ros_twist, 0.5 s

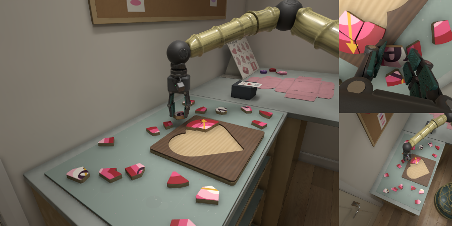R 778 -144 82, 1 0 -100, 96 27 1, 46. Camera 409 546 417, 47 -78 -40, -86 -50 -4

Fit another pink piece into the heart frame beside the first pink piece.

twist: {linear: {x: -0.218, y: 0.019, z: -0.002}, angular: {x: 0.01, y: -0.01, z: 1.15}}
gripper: {position: 0.037}
